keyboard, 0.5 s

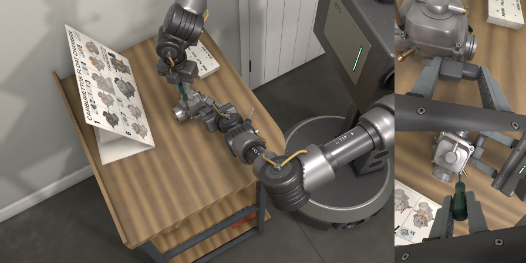R -166 995 723, 1 100 0, 92 -1 -38, 18. L -97 1156 741, -40 58 71, 87 0 49, 50. Base. Camera 1989, -10 86 49, 99 12 0

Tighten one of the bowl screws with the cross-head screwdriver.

R> w1 q61 x16 L> x9
